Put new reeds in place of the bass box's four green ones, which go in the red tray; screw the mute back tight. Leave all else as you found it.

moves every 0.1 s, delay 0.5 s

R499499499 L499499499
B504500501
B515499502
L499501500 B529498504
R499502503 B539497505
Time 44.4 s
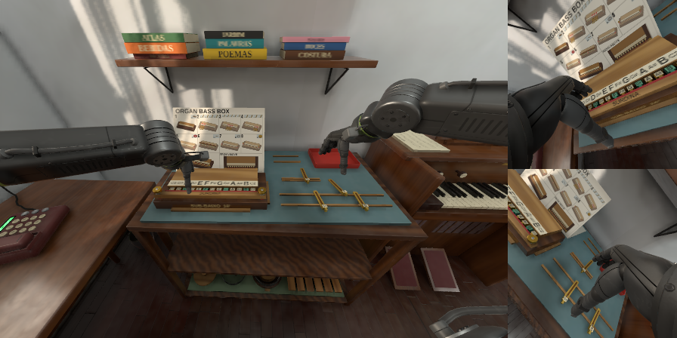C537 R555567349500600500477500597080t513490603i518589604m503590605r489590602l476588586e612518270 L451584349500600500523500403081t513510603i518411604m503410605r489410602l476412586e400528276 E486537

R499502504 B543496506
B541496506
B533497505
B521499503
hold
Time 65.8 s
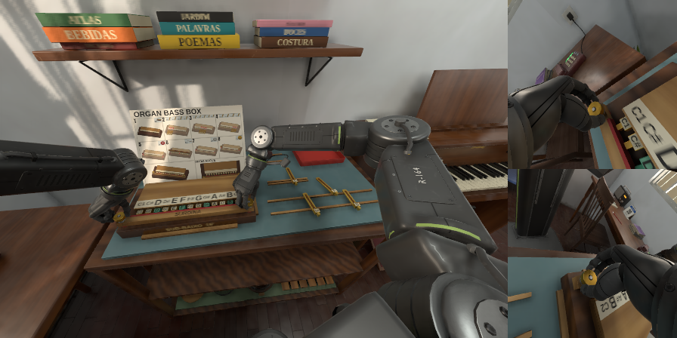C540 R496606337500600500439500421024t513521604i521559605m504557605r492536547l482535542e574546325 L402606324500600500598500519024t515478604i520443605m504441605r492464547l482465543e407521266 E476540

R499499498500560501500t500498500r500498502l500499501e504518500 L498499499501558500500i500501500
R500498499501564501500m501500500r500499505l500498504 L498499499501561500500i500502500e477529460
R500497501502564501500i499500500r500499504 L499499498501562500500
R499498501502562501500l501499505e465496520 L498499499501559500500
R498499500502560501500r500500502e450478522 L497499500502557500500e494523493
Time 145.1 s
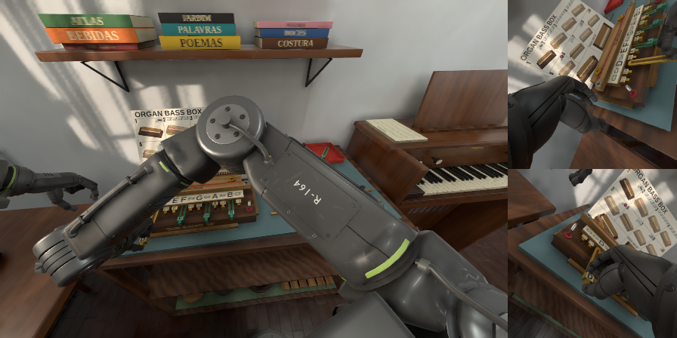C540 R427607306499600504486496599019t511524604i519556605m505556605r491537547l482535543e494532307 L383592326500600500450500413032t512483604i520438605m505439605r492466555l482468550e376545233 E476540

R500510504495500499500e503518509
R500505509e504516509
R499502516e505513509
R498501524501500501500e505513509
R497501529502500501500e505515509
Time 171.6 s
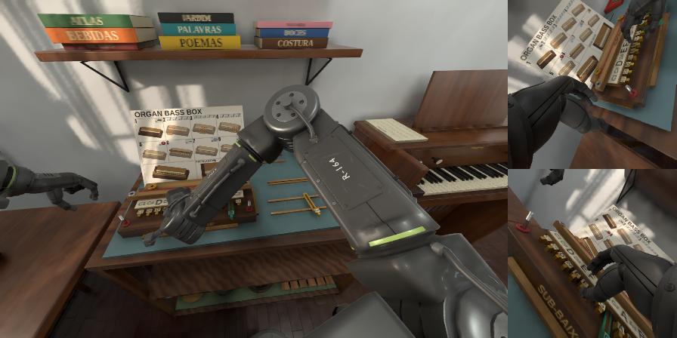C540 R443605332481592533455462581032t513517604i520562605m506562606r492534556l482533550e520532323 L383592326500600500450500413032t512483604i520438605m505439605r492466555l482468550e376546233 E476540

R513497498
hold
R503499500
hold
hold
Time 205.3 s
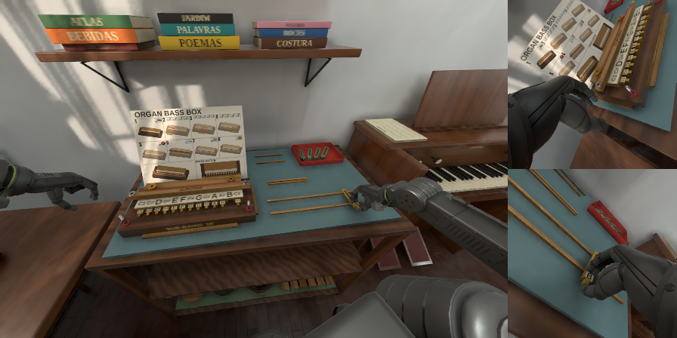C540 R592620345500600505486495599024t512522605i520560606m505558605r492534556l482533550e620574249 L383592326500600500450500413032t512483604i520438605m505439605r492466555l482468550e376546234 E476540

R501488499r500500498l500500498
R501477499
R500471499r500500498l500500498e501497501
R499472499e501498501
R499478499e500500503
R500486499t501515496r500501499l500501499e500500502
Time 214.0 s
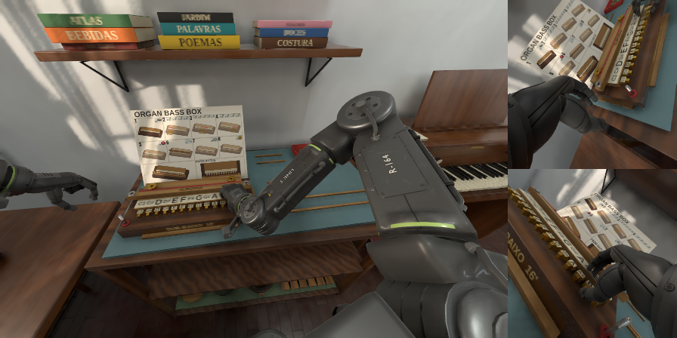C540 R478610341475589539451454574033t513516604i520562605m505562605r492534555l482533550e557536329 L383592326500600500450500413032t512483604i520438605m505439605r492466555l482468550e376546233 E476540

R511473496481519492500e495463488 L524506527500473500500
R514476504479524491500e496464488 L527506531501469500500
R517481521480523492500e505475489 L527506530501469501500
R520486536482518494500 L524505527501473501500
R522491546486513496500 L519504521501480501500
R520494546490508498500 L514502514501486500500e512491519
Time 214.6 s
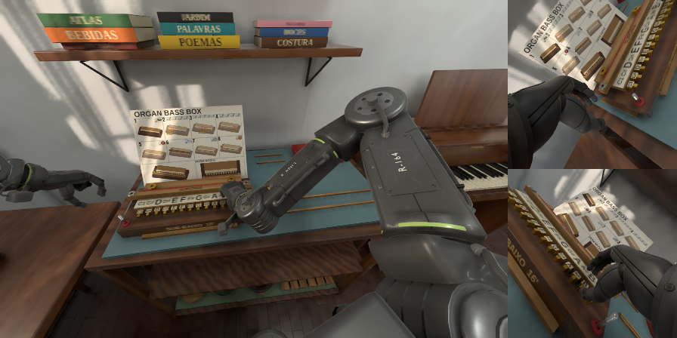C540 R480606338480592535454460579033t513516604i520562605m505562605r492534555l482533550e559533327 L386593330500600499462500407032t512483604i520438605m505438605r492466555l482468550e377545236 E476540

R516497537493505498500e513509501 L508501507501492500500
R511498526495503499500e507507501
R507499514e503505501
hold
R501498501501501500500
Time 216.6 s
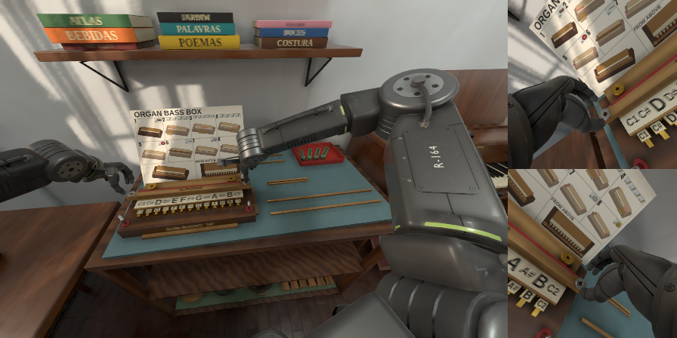C540 R493597358500600500486500599033t513516604i520562605m505562605r492534555l482533550e567526323 L399597345500600500514500401032t512483604i520438605m505438605r492466555l482468550e385537250 E476540

R502522500e498516506 L501521499
R502521499e499520507 L500521499
R501517499t500503500i500498500m500497500e500518506 L500517499t500497500i500502500m500502500
R501510499t500508500i500493500m500491500 L500510499t500492500i500508500m500508500
Rt500507500m500494500 Lt500496500i500504500m500504500
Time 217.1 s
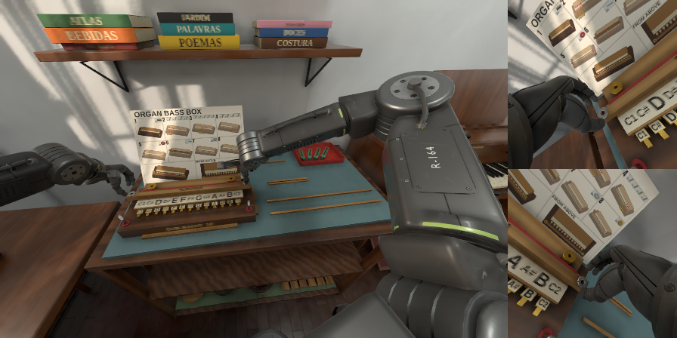C540 R493599358500600500486500599033t513516604i520562605m505562605r492534555l482533550e566527324 L399599345500600500514500401032t512483604i520438605m505438605r492466555l482468550e385538250 E476540

Rt500506499i500498500m500497499l500500499 Lt501494499m500502499
Rt501510497i499497499m500496498r500500498l501500498 Lt501488497i499505499m500505498r500500498l501499498
Rt501516495i499494498m500493497 L501499499t502482495i499508498m500508498
Rt501514496i499493498m500492497r500500497l501500498 Lt501485496i499508498m500508498r500500498l501500498
Rt501514496i499492498m500491497l501500498 Lt501485495i499508497m500508497r500500498l500500498
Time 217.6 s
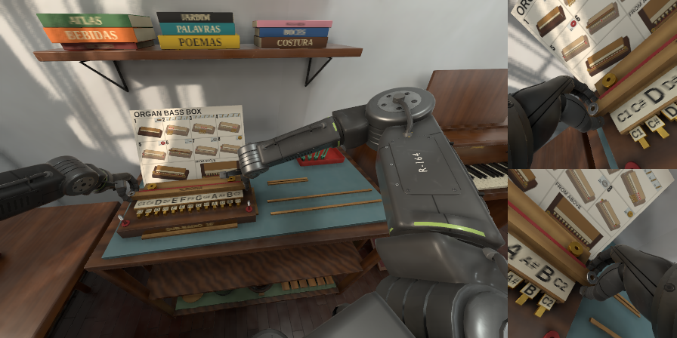C540 R493607358500600500486500599027t513519604i520559605m505558606r492534555l482533550e566534326 L399607345500600500514500401026t512480604i520441605m505441605r492466555l482468550e385541251 E476540

R500499499m500490497r500500498 Li499509498r500500498l500500498
Rt501515495r500500498l500500498 Lr500500498l500500498
Rr500500498l500500498 Lr500500498l500500498
R500496499 L501496499
R500492498t502515495r500500498l500501498 L501492498t502485495r500500498l500499498
R501487496 L501486495
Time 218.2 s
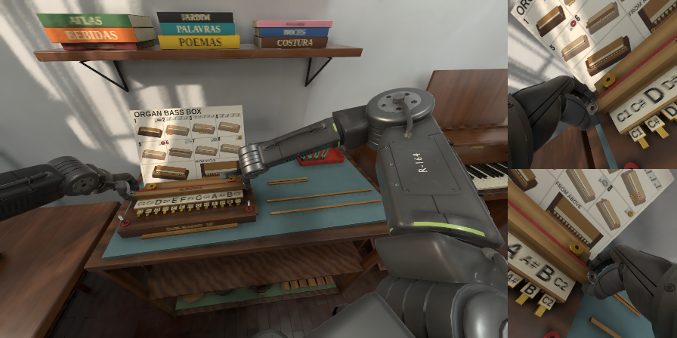C540 R493607358500600500486500599017t513525604i519555605m505555605r492533552l483533547e567534326 L399607345500600500514500401017t513474604i519444605m505444605r492466553l483467547e385541252 E476540

R501482491 L502482491
R503482482m499491496r500501499l500501499 L504482482r500499499l500499499
R504484472 L505485472e492489479
R505490463 L506490463
R506494458e503492496 L507494458
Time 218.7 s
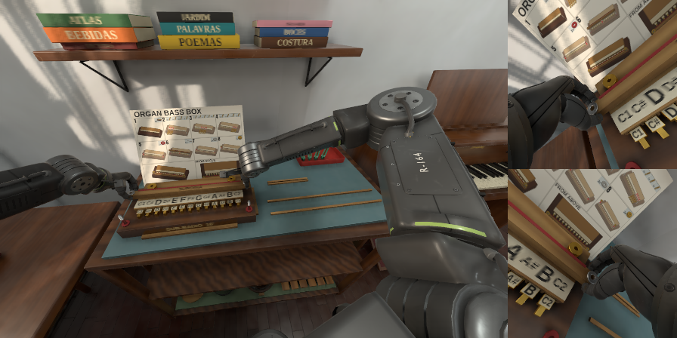C540 R493606358500600500486500599017t513525604i519555605m506555605r492533549l482533544e567534325 L399606345500600500514500401017t513474604i519445605m505444604r492466549l482466544e385541251 E476540

R505498460i500493498r500501499l500501500e500493498 L507499461r500499499
R505501467e497490498 L506501468
R503502478e495490498 L504502479
R502502487e494490498 L503502487
Rr499501499e496494499 L502501493499500500500
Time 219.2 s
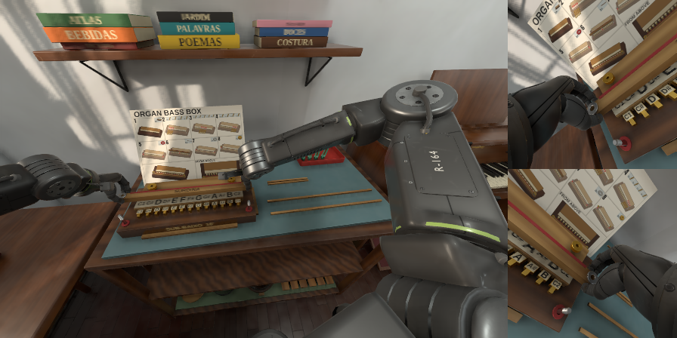C540 R495599348500600500486500599017t513525604i519555605m505554605r492534548l482534543e570530324 L401599335500600501515501401017t513474604i519445605m505444604r492465548l482465543e381537243 E476540

hold
hold
hold
hold
hold
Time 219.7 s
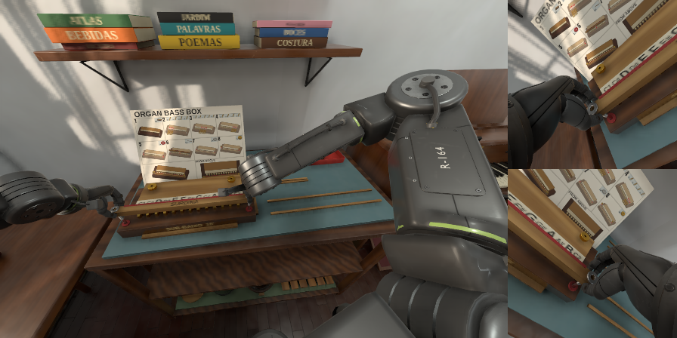C540 R496600337500600500486500599017t513525604i520555605m505554605r492535547l482535543e569527322 L402600324500600501515501401017t512474604i519445605m505444604r492464547l482465543e377537233 E476540

hold
R500500499 L501500500
R500501500 L501501501
R500503500 L501503501
R500504500 L501504500
R500505499 L501505500
R500506498 L501505499
L501504499
R500503498
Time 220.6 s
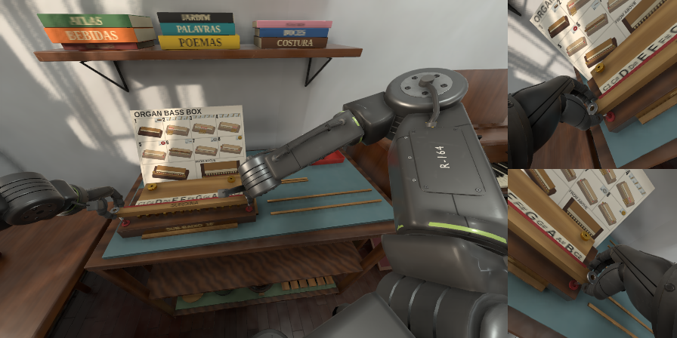C540 R496600337500600500486500599017t513525604i520555605m505554605r491536547l482535543e569526322 L402600324500600500515500401017t512474604i519445605m505444604r492464547l482465543e377537233 E476540

hold
L501499499
hold
R500501499 L501500499
R500504499 L501503499
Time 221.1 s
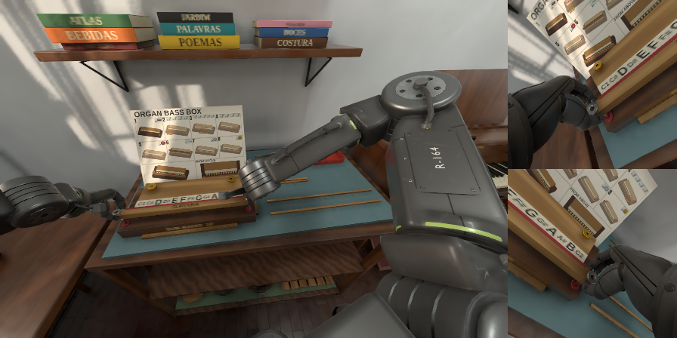C540 R496603337500600500486500599017t513525604i520555605m505555605r491536547l482535543e568527323 L402603324500600500515500401017t512474604i519445605m505444604r492464547l482465543e377538233 E476540

R500508498 L501508499
R500512498 L501511500
R500514498 L501513500
R500514499 L501513500
R500513498 L501513499
R500511498e495504503 L501510499
R501508498t502511497i499494499m500493498 L501508499t502488496i500506498m499506498
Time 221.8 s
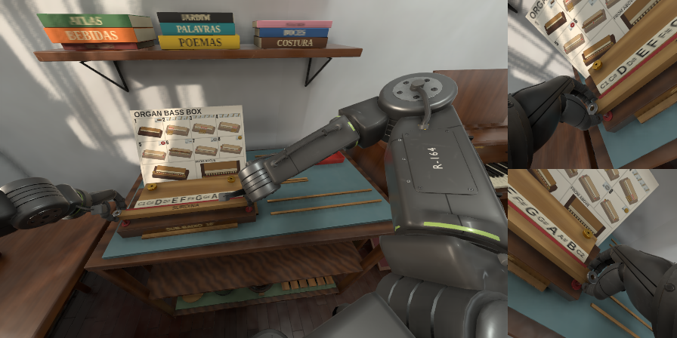C540 R496603337500600500486500599017t513525604i520555605m505555605r491536547l482535543e568528324 L402604324500600500515500401017t512474604i519445605m505444604r492464547l482465543e377539234 E476540

R501505499t501504499i500498499m500498499 Lt501496499i500502499m500502499
Rt500499500i500501500m500501500 Lt500501500i500499500m500499500
Rt500499500i500501500 Lt500501500i500499500
Rt500498500i500502500m500502500 Lt500501500i500498500m500498500
Rt500498500i500502500m500502500 Lt500502500i500497500m500497500
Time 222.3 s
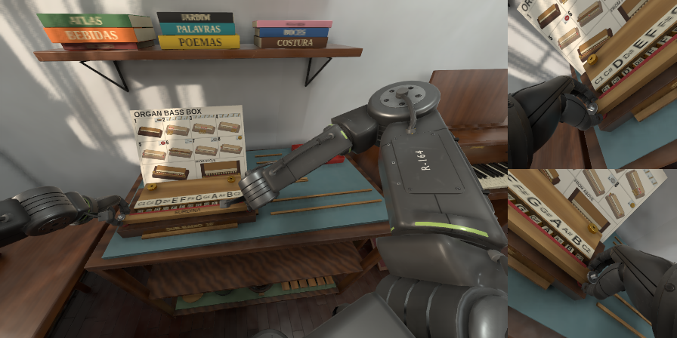C540 R496610337500600500486500599017t513525604i520555605m505555605r491536547l482535543e566531325 L402610324500600500515500401017t512474604i519445605m505444604r492464547l482465543e377541235 E476540

Rt500495500i500505500m500505500r500499501l500499501 Lt500506500i500495500m500495500r500500501l500500501
Rt500495500i500504500l500500502 Lr500501504l501502502
Rr500499505l500499503 Lr500501503l500502504
Rt500497500l501498505 Lr500501505l500501503
R500498499t500497501i500502501m500502500 L501498499t501503500i500498500m500498500
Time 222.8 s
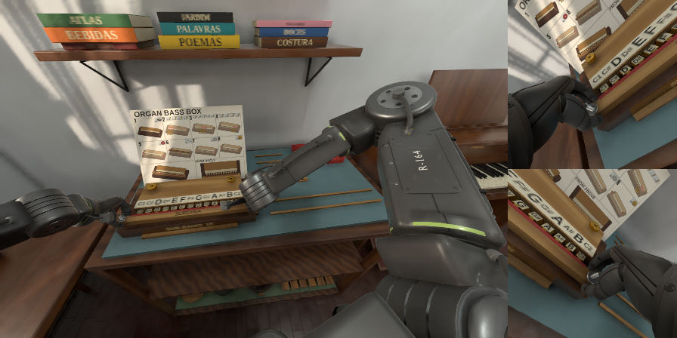C540 R496611337500600500486500599021t513523604i520557605m505557605r491536547l482535543e565532325 L402611324500600500515500401021t512477604i520443605m505443605r492464547l482465543e377542235 E476540

R500489499r500500502l500500501 L501489499r500501504l500500501
R500479500500499500500i500501500r500500502l500500501 L501479500r500500502l500500501
R496470507500495500500 L503469507500497500500l500500501e505484505
R490467516500489500500r500500502 L505467517500494500500r500500501l501500501e510481517
R480474533500479500500l501500501 L510474537500488500500l501500501
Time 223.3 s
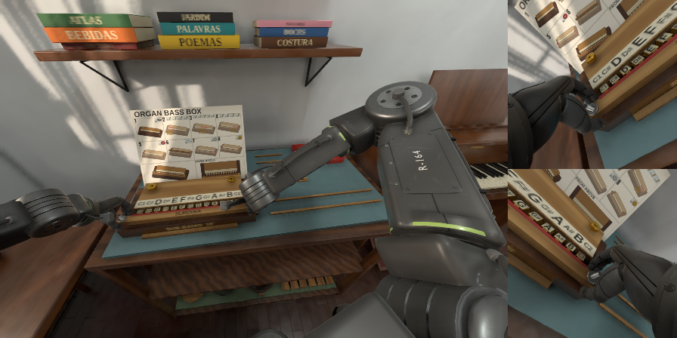C540 R496611337500600500486500599031t512518604i520562605m505562605r491534550l481534546e565532325 L402611324500600500515500401031t512482604i520438605m505438605r492465551l482467546e377542235 E476540

R472485548499470500500e504511503 L514485553500483500500l500500501
R469493555500466501500r500500501e496516507 L517493561500481500500l500500502
R471496554500467501500e490513508 L517496560500481501500
R477496542501474502500e487509507 L514496548501485501500
R482496529502481502500e488507506 L510496533502488501500
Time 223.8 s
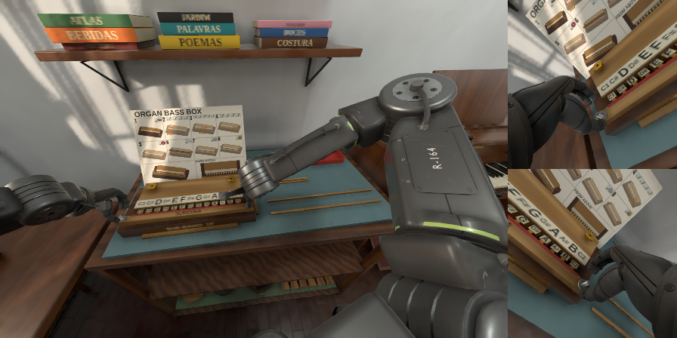C540 R495604338501600500482500598035t512515605i520563605m505563605r491534554l482533549e568527323 L403603326500600500517500401036t513485604i520436605m505436605r492466555l482467548e378537236 E476540

R490497515502489502500e492505504 L506498517
R495498506501495501500 L502499507501497500500
R499500501
hold
hold
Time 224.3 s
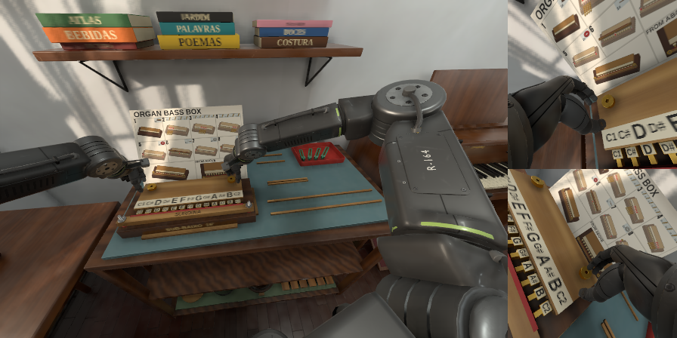C540 R482598360502600499439502579035t512515605i520563605m505564605r491534555l482533550e566531324 L409598350500600499542499409036t513485604i520436605m505436605r492466556l482467550e392535260 E476540

hold
hold
hold
hold
L499499498
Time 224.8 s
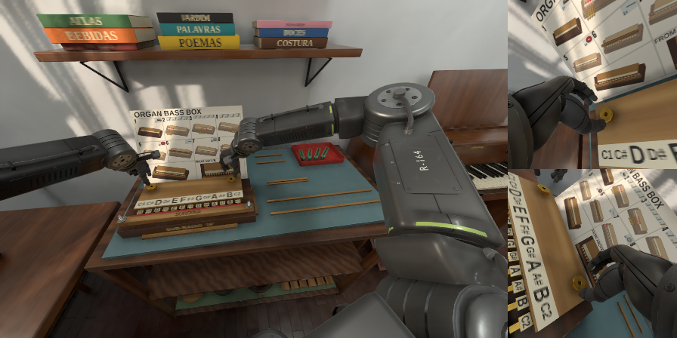C540 R479598365500600500431500573035t512515605i520563605m505564605r491534555l482533550e565532326 L410598355500600500548500412036t513485604i520436605m505436605r492466556l482467550e396536265 E476540

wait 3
R500505499 L501505499
R500511499 L501511499
R500518500 L501518499
R500520500 L500520499
R500519500 L500519499
R500515499t500504500i500497500m500497500 L501516498t500498500i500502500m500502500
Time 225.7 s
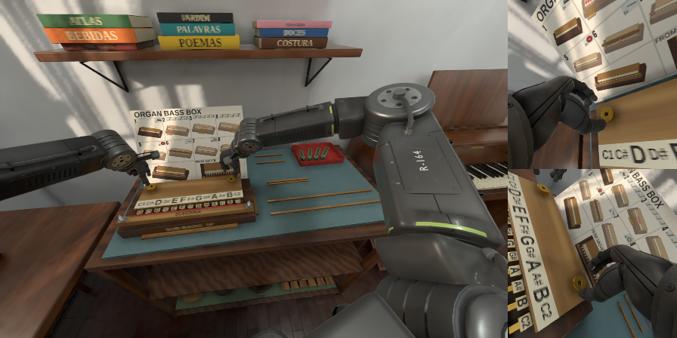C540 R479598365500600500432500573035t512515605i520563605m505564605r491534555l482533550e565532326 L410598355500600500548500412036t513485604i520436605m505436605r492466556l482467550e396536264 E476540

R500509499t500510500i500492500m500491500 L501509498501501500500t500492500i500508500m500507500
Rt500505499i500495500m500495500 Lt500489500i500512500m500511500
Rt501508498i499497499m500497499r500500499 L500500499t500499500i500501500m500501500
Rt501515495i499495498m500495497r500500498l500500498 Lt500494498i500502499m500500499r500500499l500500499
Rt502522493i499490497m499490496 Lt501485496i499505498m500504498r500500497l500500498
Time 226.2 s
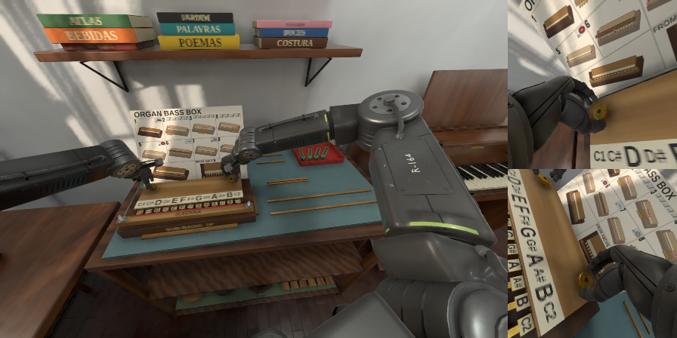C540 R479605365500600500432500573035t512515605i520563605m505564605r491534555l482533550e563536327 L410605355500600500548500412036t513485604i520436605m505436605r492466556l482467550e396539265 E476540

Rr500500498 Lt502480494i499509497m500508497l501500498
Ri498489497r500500498l501500498 Li499510497r500500497l501500498
Rt501516495i498490498m500492497r500500498 Lt502481494i498512497m500510497l501500498
Rt501513497i499492499m500493498r500500498l501500498 Lr500500498l500500498
Rr500500498l500500498 Li498512497r500500498l500500498
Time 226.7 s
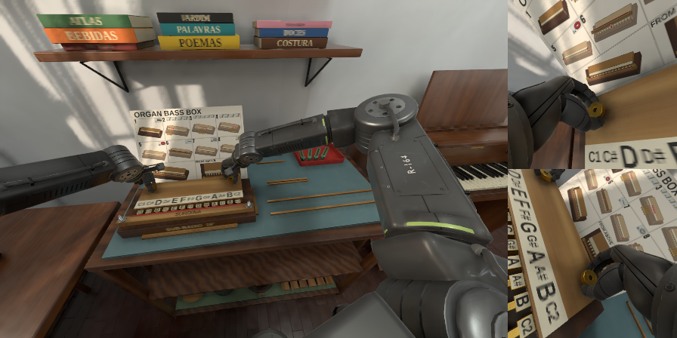C540 R479608365500600500432500573023t513522604i520558605m505558605r491534554l482533549e563537327 L410607355500600500547500412025t513480604i520442605m505442605r492466555l482467550e396541266 E476540

Rt501513496i499492498r500500498 Lr500500498l500500498
R501498498t501514496m500494498r500500498l500500498 L500498499
R501490498 L500491498500499500500t503480493r499499498l500499498
R503481495500499500500 L499483496500498500500
R510479482500496500500r500501499l500501499e515488492 L497480487500492500500e498486494
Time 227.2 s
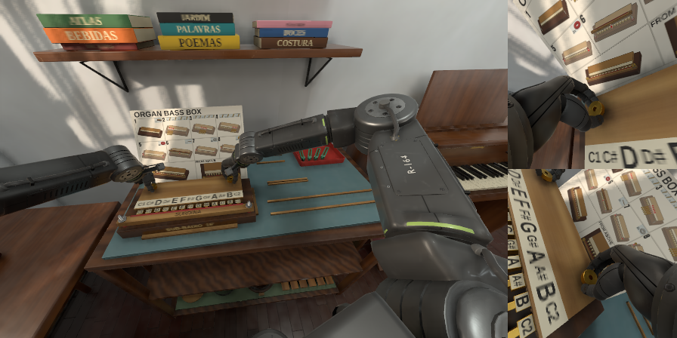C540 R479608365500600500432500573022t513523604i520558605m505557605r492534551l483533546e563537327 L410608355500600500547500412021t513477604i520443605m505443604r492466551l483467546e396541266 E476540

R519482468500493500500e526489489 L495482476500485500500e496483490
R527488456500490500500t501515496m500493498r500501499e536494486 L492487463500477500500r500499499l500499499e493483485
R530492450500489500500t501517494i499491497m500492497r500501499l500501499e542505484 L490491454499471500500e491486484
R530496449499488500500t501519494i499490497m500491497e543513484 L488495449499467500500e491488483
R528497453499489499500t501520493i499489497r500501499 L487497449499467500500e495484485
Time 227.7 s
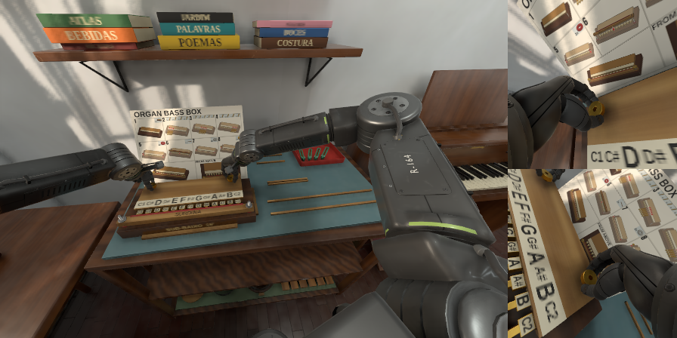C540 R480605365500600500431500573022t513523604i520558605m505557605r492534549l482533544e564536327 L410605355500600500548500412021t513477604i520443605m505444604r492466548l482466544e396539265 E476540

R522500464499492499500 L489497455499470501500e499482488
R514502475499494499500 L490498462499474501500e503481492
R507503487 L493501472499481500500e505484496
Rt501516495i499491498m500492497 L495503482499488500500e505490500
R501501498500500500500t501513496i499492498m500494497 L498503490499494500500e503495501
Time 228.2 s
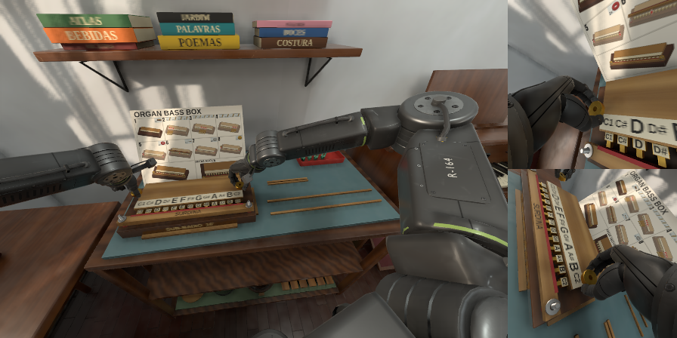C540 R490599347500600500422499562021t512523604i520558605m505557605r492535547l482535543e580535320 L406600340500600501575500434021t513477604i520443605m505443604r492465547l482465543e392532258 E476540

hold
hold
Rm500494498
hold
hold
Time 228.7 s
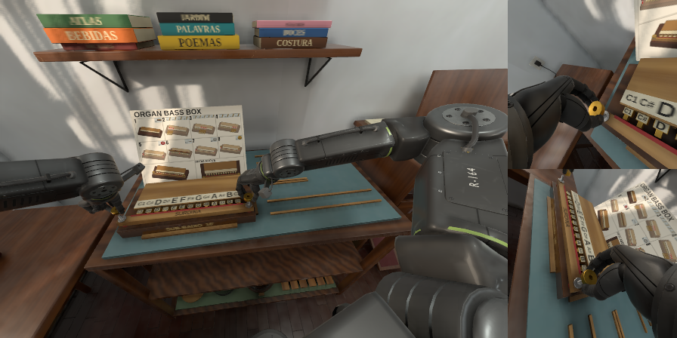C540 R496600337500600500417501556021t512523604i520558605m505557605r492536547l482535542e588538316 L402600325500600501593500464021t513477604i520443605m505443604r492465547l482465543e392525254 E476540

hold
R500500498 L500501499
R500501498 L499502499
R500502498 L499503499
R500503498 L500503499
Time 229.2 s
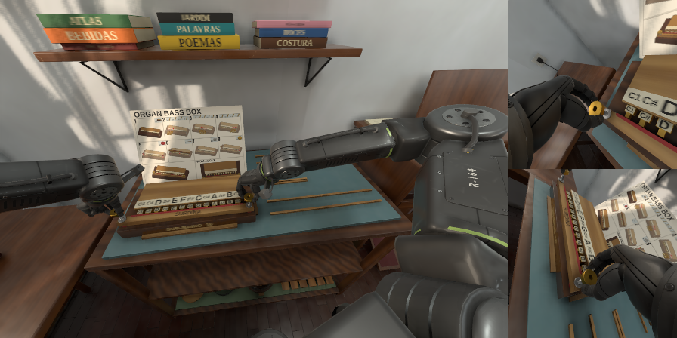C540 R496600337500600500417500556022t512523604i520558605m505557605r492536547l482535542e588538316 L402600324500600500594500466021t513477604i520443605m505443604r492465547l482465543e392524254 E476540

R500504499 L500504499
R501506499 L500505499
L500504499t501481494r500499499
hold
hold
hold
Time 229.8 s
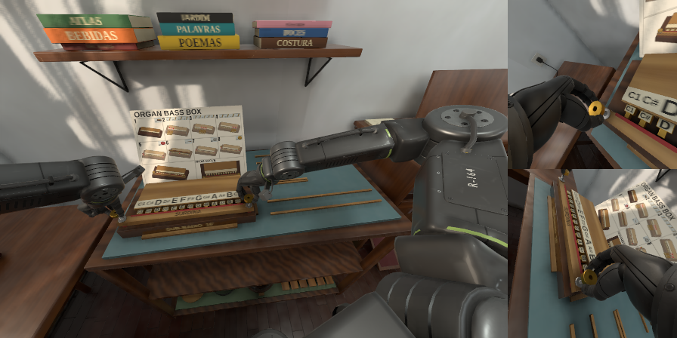C540 R496601337500600500417500556022t512523604i520558605m505558605r492536547l482535542e588538317 L402601324500600500594500466021t513477604i520443605m505443604r492465547l482465543e392525254 E476540

R500502499 L500502499
R500504499 L500504499
R500505499 L500505499
R501504499 L500504499
hold
